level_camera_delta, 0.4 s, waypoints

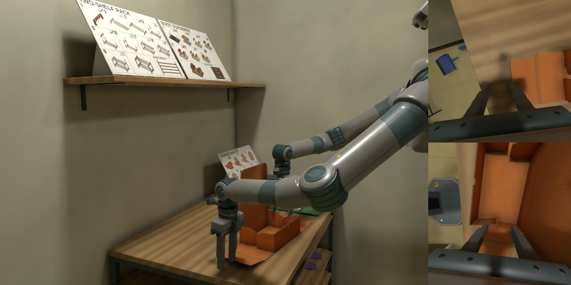R 286 507 1468, -1 100 1, -81 -1 59, 67. L 30 562 1120, -4 100 6, 60 -2 80, 55. Base. Camera 1412, 0 13 99, 100 2 0

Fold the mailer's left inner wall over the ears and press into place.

R501510500499500499501 L504483506523499497501 B500500500
